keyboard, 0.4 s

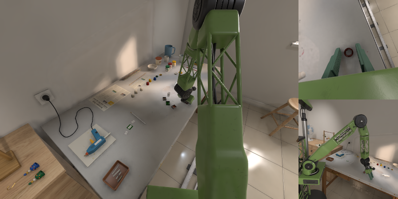R 313 693 742, 39 83 40, 72 0 -69, 41. Base. Head 5 42. Camera 1462, 0 67 74, 100 0 0

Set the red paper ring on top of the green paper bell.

> f1 w1 x19
